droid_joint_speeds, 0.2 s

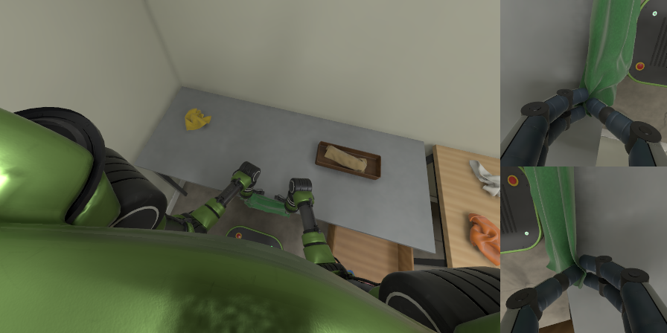R joints -21 -7 85 9 -103 21, 358 -107 845, 23 0 -97, 97 1 23, 0, tips 0 -10 144, 12 4 146, -12 5 146. L joints -20 -8 86 9 -103 21, 357 113 846, 23 0 -97, -97 -1 -23, 0, tips 0 12 145, 12 -3 147, -12 -4 146. Torso joints 822. Base. Head 18 66. Camera 89 18 1804, 39 13 -91, 30 -95 0

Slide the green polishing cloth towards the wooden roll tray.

[0.13, 0.34, -0.41, 0.01, -0.14, -0.13, 1.00, 0.000, 0.000, 0.000, 0.000, 0.000, 0.000, 0.000, 0.000, 0.000, 0.14, 0.35, -0.41, 0.02, -0.15, -0.14, 1.00, 0.000, 0.000, 0.000, 0.000, 0.000, 0.000, 0.000, 0.000, 0.000, 0.000, 0.000, 0.000, 0.00, 0.00, 0.00]
